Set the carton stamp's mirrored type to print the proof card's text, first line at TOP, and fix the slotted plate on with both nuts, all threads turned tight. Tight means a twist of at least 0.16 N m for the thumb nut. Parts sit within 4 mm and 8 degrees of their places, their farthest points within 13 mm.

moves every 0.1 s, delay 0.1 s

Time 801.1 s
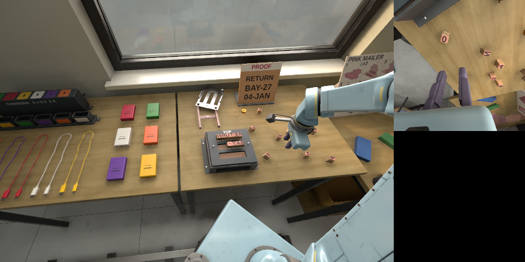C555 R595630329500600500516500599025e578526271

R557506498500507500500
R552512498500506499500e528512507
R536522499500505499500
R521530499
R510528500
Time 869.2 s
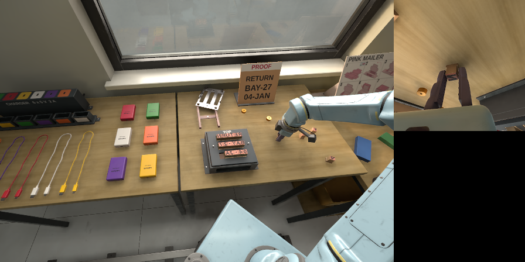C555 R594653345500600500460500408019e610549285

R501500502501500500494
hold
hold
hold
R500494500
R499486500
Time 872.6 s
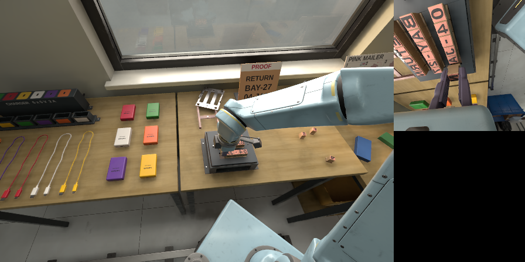C555 R528632316501600499509499400018e576528277

R500509500
R500507500
R500507500
R500507500e503505506
R500506500e503504506
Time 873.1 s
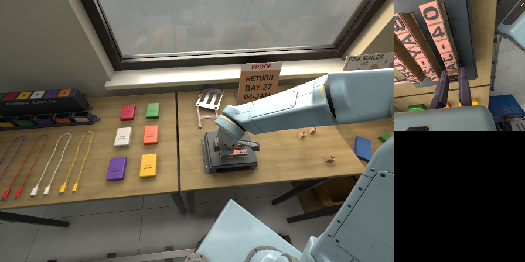C555 R528637316501600500509499400018e575530280

R500504500
hold
hold
hold
hold
R500501500500500500510
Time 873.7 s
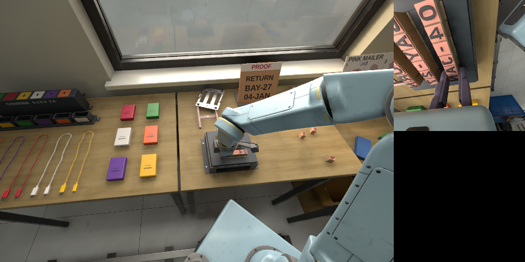C555 R528639316501600500509500400018e576532282

R500501500500500500507
hold
hold
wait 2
R500499499
R500497499
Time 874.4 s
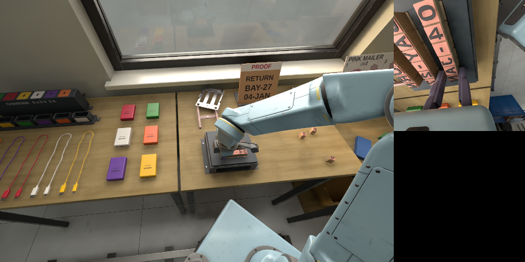C555 R528639316501600500509500400025e576532282

R500491499
R500486501500499500500
R500482507499498500500
R499481516499496500500
R497488531498493500500
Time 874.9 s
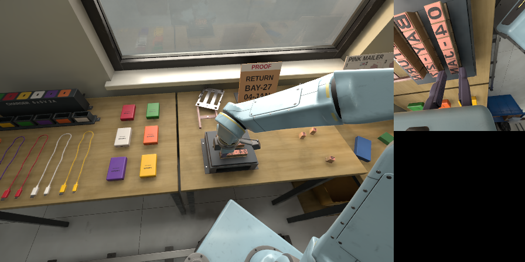C555 R528633317501600499511499401025e577530279

R495496545497490500497
R494501557496487500500
R494501561496486500500
R493501562497486501500
R493502561497486501500
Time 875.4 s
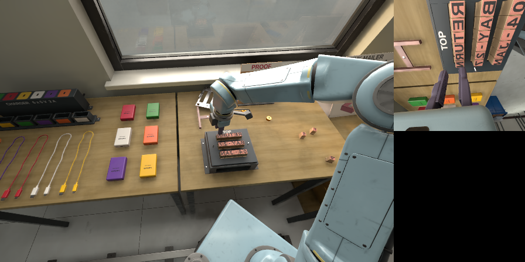C555 R525630342501600493530493405022e577542295

R494503558497486500500
R495505554497487500500
R496514542498490501497
R497525529499493501497
R498525517500496500500
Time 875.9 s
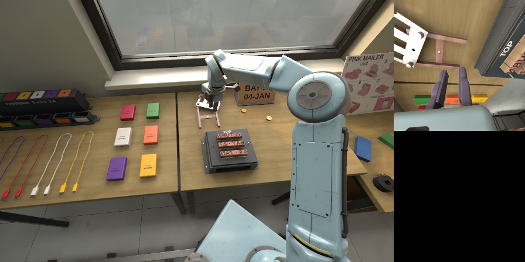C555 R522633371501599487552488415019e567562313

R499519507
R500510501
hold
hold
hold
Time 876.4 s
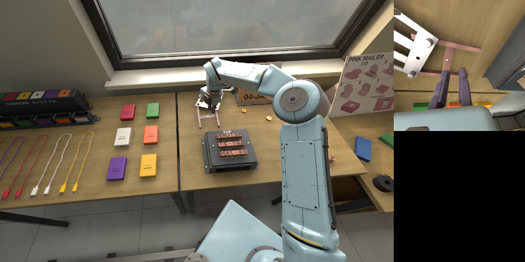C555 R521641375502599487555488417019e565569317

hold
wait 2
R501500502500505500500
R502501504501511499500
R504502507501521497500e500504502
R505502510502530496500
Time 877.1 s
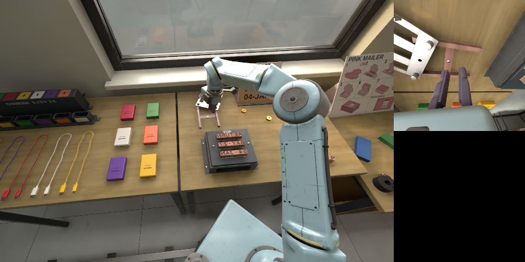C555 R522641376501599487548488413019e565569317

R507502513503536496500
R507502513503538496500
R507502513503539496500
R507502513503540496500
R507502513503540497500
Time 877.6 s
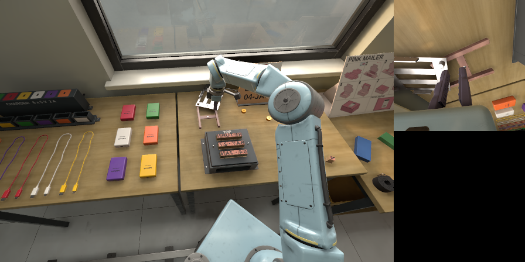C555 R525643383501600491483491402019e563571318

R507502513503539498500
R508502513503539498500e498507503
R508502513503539498500e497507503
R507503512503538498500e496506503
R505501511502534498500
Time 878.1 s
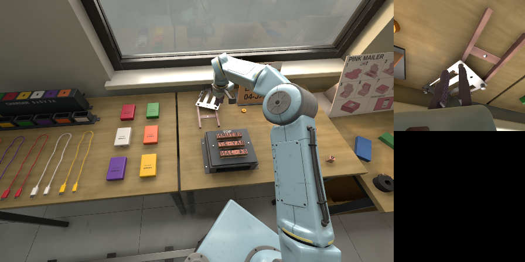C555 R529643390501600495421498439019e561573320

R504501508502525499500
R503501505501516500500
R502500502501507500500
hold
hold
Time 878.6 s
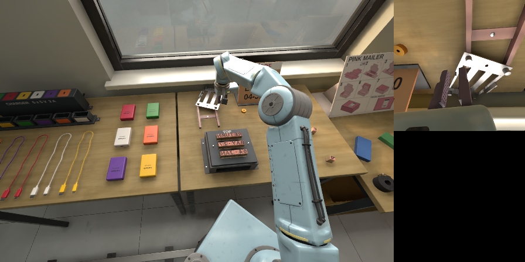C555 R531644394501600498403501476019e559575321

hold
hold
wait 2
R499500500499505500500
R499500500499511500500
R498500499500521499500
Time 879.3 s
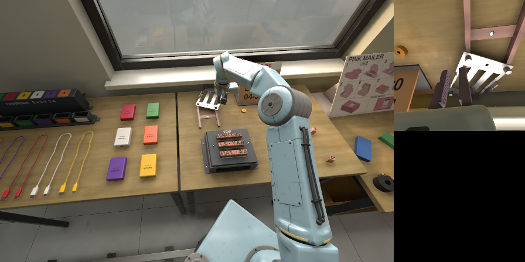C555 R531644394501600497402501481019e559575321

R497500499500529499500
R495500499499535499500
R495500499499537499500
R495499499499538498500
R496499499499538498500
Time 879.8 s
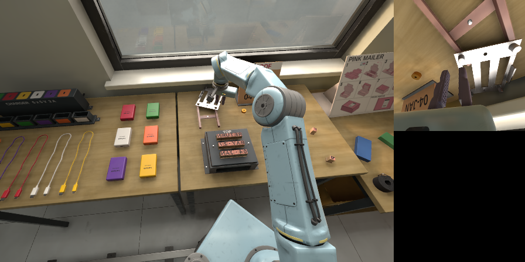C555 R529644393502600495408503539019e555575321

R496500499499538498500e495502501
R495499499500538498500e495502501
R496500499500536498500
R496500499499533498500
R497499499499524498500
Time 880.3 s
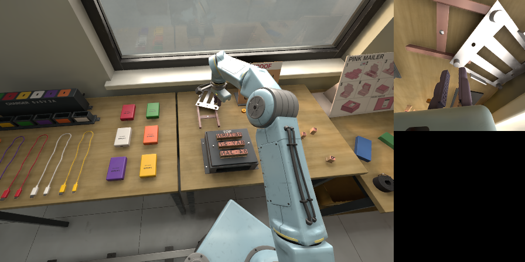C555 R527644392502600493455507589019e551576321

R498500499500515499500
R500500500500507500500
R501500500500502500500
hold
hold
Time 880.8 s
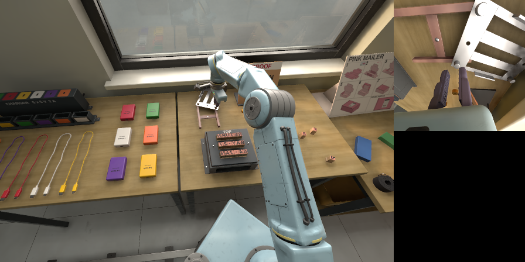C555 R526643392502600492474509596019e549576321

hold
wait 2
R500503501499500501500
R500507502497499502500
R500511502
R500513501
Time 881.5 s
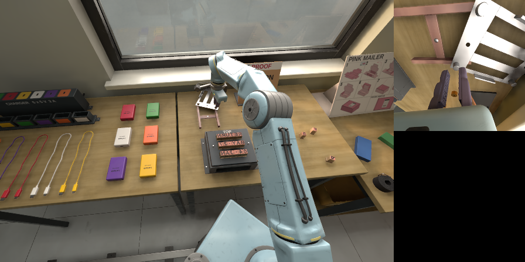C555 R526645393500599489473510596019e549579321

R500512500
R501510500500500500489
R501506498
R501502497
R500501497
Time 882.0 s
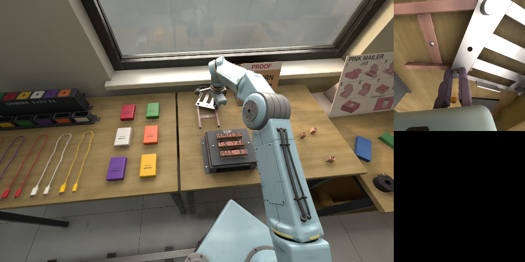C555 R527650392500599489473511596012e550581322

hold
hold
hold
R500496499
R500491497
R501489491
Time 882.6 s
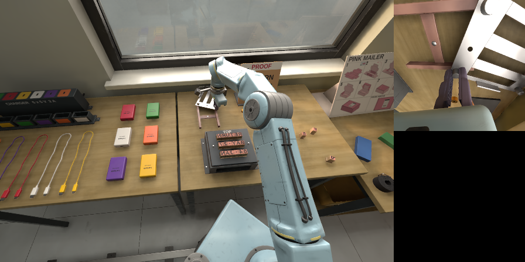C555 R527649391500599489473511596012e550580322

R502490484
R503490474
R503490468
R503483471
R501474479500501500500
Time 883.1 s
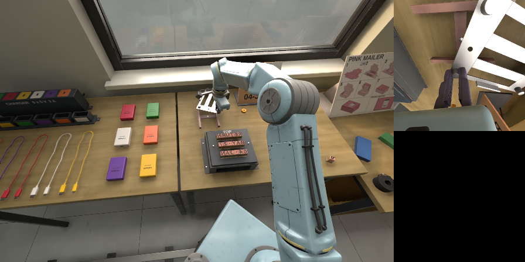C555 R528644379500599489473511596012e554565315

R501466483500502500500e507473482
R500463483500504500500
R498471476500510499500
R495481467501516499500
R494491459502522499500
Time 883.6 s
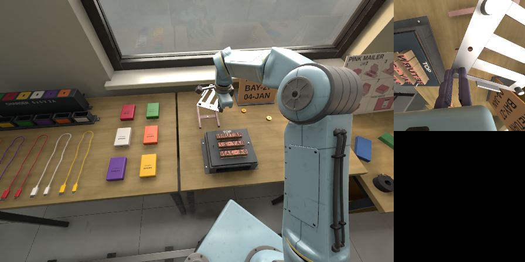C555 R528628367500599489484510598012e557549304

R494497453502527498500
R492500448502530498500
R492500448502530498500
R493499448502531499500
R493499450503530499500
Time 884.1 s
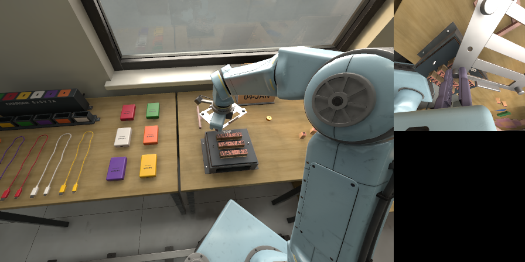C555 R524627338499600494542506591012e552529281

R494499455503528499500
R495499460503525499500
R497500468502519499500
R498502476502514499500
R498505486501509499500
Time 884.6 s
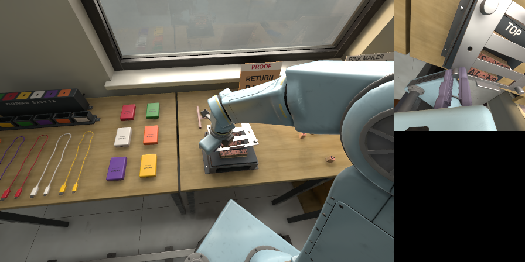C555 R521627319500600499573501568012e549522267

R499507494501504499500
hold
R500501500500500500500
R500500500
hold
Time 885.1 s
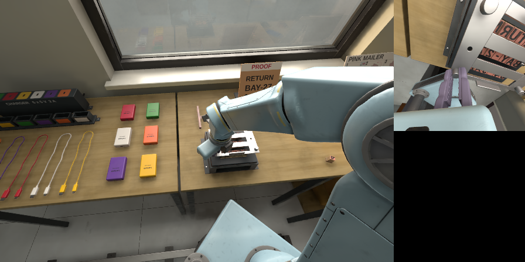C555 R521630316501600500577500563012e548522265

R500500500
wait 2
R499502500
R499505500
R499506499500501500500
R499505499
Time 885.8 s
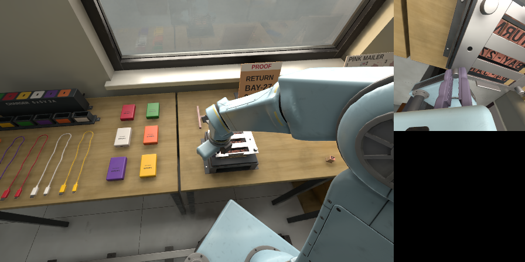C555 R521631316501600500577500563012e547522266

R500503500
hold
R500500500
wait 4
R500501500
R501503500500500499500
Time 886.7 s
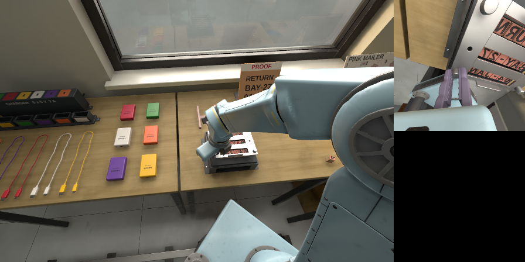C555 R521632316500600500578500563012e547523267

R501504500
R500504500e502501504
R500504500
R500504500
R500505500
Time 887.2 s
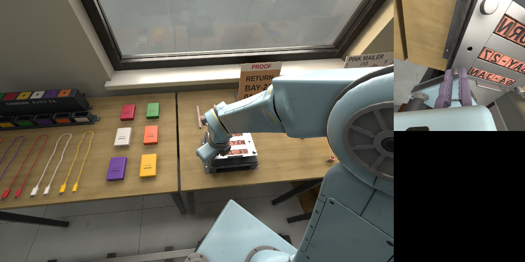C555 R521635316501600500578499563012e547523269

R500505500
R500506500
R500506500
R501505500e494502502
R501504500e493501500
